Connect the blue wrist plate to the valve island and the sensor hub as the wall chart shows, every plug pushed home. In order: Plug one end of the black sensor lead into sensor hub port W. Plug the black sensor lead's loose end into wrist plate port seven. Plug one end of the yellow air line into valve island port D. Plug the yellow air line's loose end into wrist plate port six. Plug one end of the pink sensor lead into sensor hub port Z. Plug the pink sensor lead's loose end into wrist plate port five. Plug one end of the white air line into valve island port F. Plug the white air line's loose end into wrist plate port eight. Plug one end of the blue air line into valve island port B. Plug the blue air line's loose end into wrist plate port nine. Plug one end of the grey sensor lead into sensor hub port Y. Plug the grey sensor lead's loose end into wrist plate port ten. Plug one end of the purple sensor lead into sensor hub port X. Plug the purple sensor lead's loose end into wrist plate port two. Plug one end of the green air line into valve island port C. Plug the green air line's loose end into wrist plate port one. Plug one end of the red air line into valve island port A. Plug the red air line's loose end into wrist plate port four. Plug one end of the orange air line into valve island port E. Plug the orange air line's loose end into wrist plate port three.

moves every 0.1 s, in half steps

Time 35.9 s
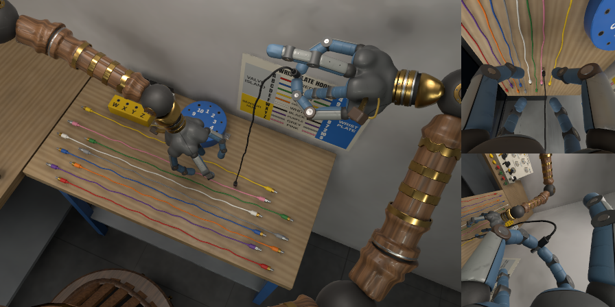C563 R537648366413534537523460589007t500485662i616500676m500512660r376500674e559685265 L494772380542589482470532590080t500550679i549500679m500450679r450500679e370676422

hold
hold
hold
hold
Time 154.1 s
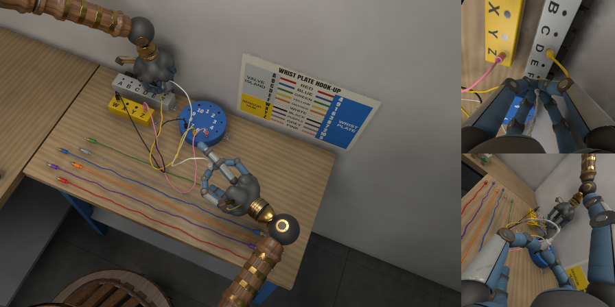C563 R496763370428518567569500573006t500494661i616500677m500520661r384500677e484762240 L454787459512599505435504576008t500513679i514500679m499486679r486500678e364658425

L496518498502506502500
L500514498
L502510500
L502508500
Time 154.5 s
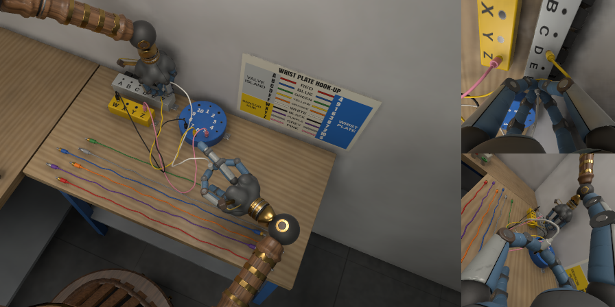C563 R496763370428518567569500573006t500494661i616500677m500520661r384500677e484762239 L454790459511599505437503577008t500513679i514500679m499486679r486500678e366661424

L502506500
L502506500t500487493i481500489m501520488r516500490
L500506502t500486492i479500488m501522487r519500489
Rm502488492 Lt500485491i477500486m501524485r521500487
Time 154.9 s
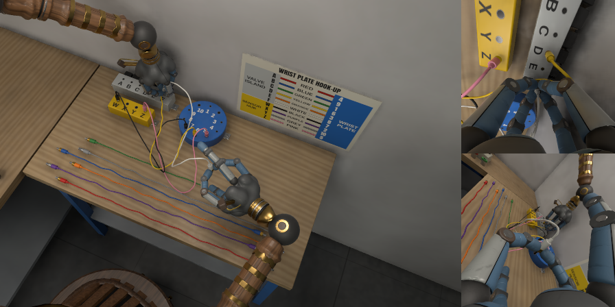C563 R496763370428518567568500573006t500494661i616500677m500520661r384500677e484762240 L454791460511599505437503577008t500513679i514500679m499486679r486500678e366662424

L500504500
hold
hold
L500508500
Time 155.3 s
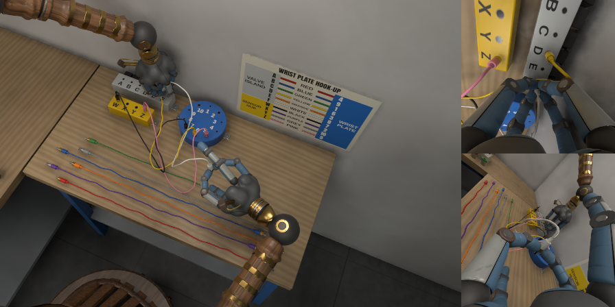C563 R496763370428518567568500573006t500494661i616500677m501520661r384500677e484762239 L454791460511599505437503577007t500513679i513500679m499486679r486500678e366662424

L500514500
L500518498
Rm500488492 L500520498
L500522498
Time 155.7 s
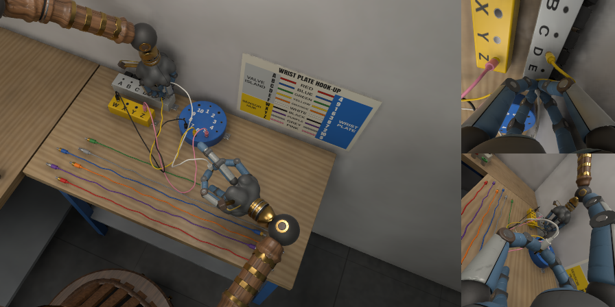C563 R496763370428518567568500573006t500494661i616500677m500520661r384500677e484762240 L454793460511599505437503577007t500513679i513500679m499486679r486500678e367664424

L500516498
L498512498
L500508498
L500506498e510504499
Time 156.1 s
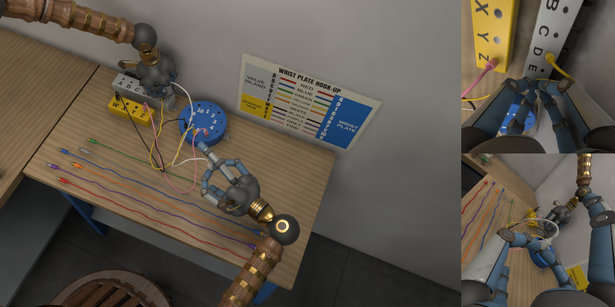C563 R496763370428518567569500573006t500494661i616500677m500520661r384500677e484762240 L454793460511599505437503577007t500513679i513500679m499486679r486500678e366664424

hold
hold
hold
L500502498t500487492i480500488m501521487r518500489
L500500498t500495495i491500493m501510493r508500494
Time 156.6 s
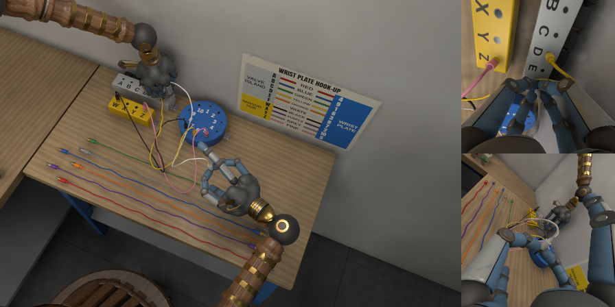C563 R496763370428518567569500573006t500494661i616500677m500520661r384500677e484762240 L454793460511599505437503577008t500514679i513500679m499486679r486501678e367663424

L500500498t500505499i504500499m501497498r497500499
Lt500508500i508500500m501492500r493499501
Lt500508501i508499501m501491501r492499502
L500494498t500506501r492499502
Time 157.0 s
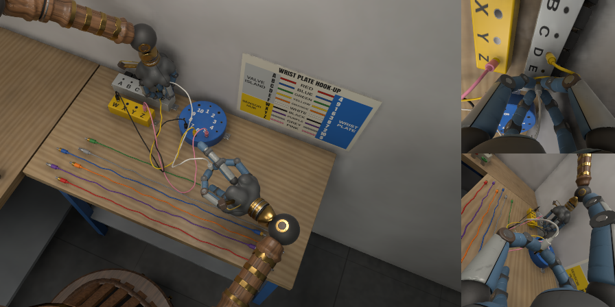C563 R496763370428518567569500573006t500494661i616500677m500520661r384500677e484762240 L454793459511599505437503577024t500522678i521500678m500479679r481499678e366663424

L500482498t500504501m500498501r492500502
L498468500i500500501
L496450498500498500500m500501500
Re508496499 L497434492498496500500i499500499m500502499r498502500e492456503
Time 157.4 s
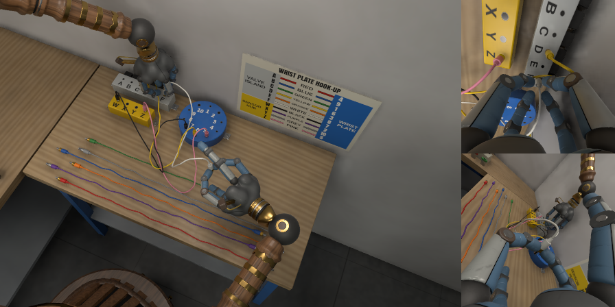C563 R496763370428518567569500573006t500494661i616500677m500520661r384500677e484762239 L454785459511599505436503577027t500525679i522500679m500478679r476499679e364659425

L499418476496488500500t500501500i502500499m500499499r498501500e494440501
L503406458494482501500t500505500i507500500m500494500r495500500e490434499
L506404448492478501500t500507500i510500501m500490501r493500500e492438497
L509406445492476501500r494500500e495442495
